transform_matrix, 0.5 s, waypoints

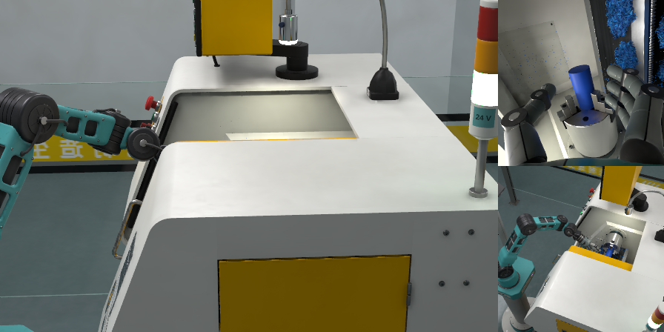R 578 291 1171, 87 -10 -48, -45 19 -87, 57, tips 0 -36 122, 19 35 123, 0 36 123, -19 35 123. Camera 529 -1418 1871, 5 94 -35, 100 -5 -1
matrix: -0.177 -0.455 0.873 0.578 -0.977 0.188 -0.100 0.291 -0.119 -0.870 -0.478 1.171; gripper: 0.057; thumb: 0.000 -0.036 0.122; index: 0.019 0.035 0.123; middle: 0.000 0.036 0.123; ring: -0.019 0.035 0.123

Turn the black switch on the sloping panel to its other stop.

matrix: -0.563 -0.202 0.801 0.456 -0.587 0.781 -0.215 0.339 -0.582 -0.591 -0.558 1.234; gripper: 0.058; thumb: 0.000 -0.037 0.122; index: 0.019 0.034 0.123; ring: -0.019 0.036 0.123
